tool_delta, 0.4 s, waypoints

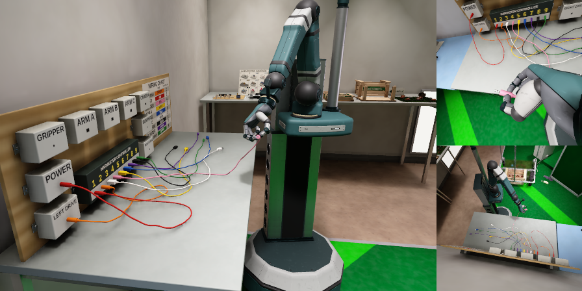R 135 290 956, 16 60 -78, -84 50 22, 1, tips 18 34 106, 18 57 108, 6 44 66. Base. Camera 491, 0 31 95, 100 1 0

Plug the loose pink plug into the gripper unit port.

R500500501500500500499t500502499i500497499m500500500 B548498459
